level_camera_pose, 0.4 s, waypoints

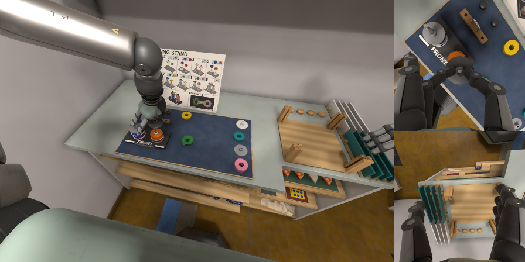R 577 355 232, 0 100 0, -98 0 20, 126, tips 0 -75 145, 23 74 147, 0 74 147, -23 74 147. L -172 438 424, -19 94 28, 82 0 57, 12, tips 0 17 144, 23 -83 144, 0 -14 146, -23 -79 145. Base. Head 12 50. Camera 595, 0 77 64, 100 0 0
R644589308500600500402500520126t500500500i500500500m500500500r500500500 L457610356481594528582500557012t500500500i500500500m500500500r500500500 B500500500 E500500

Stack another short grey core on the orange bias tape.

L453609358481594528583500556000t500490496i500495496m500515494
